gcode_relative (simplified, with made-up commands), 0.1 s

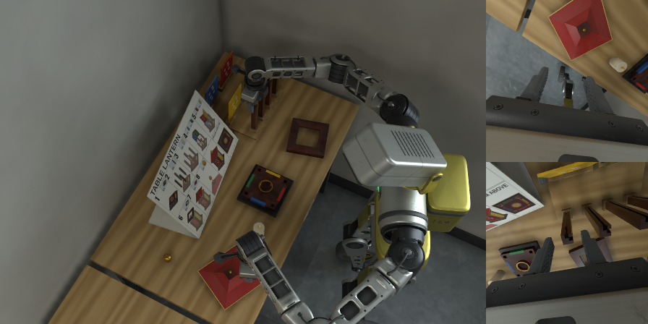R 491 -393 180, 0 0 -100, -36 -93 0, 45. L 450 220 238, 0 0 -100, 0 -100 0, 60. Base. Camera 404 699 1856, 5 -45 -89, -100 -10 -1

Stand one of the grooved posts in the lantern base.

T1 G91 G1 X-0.1 Y-0.1 Z-10.7
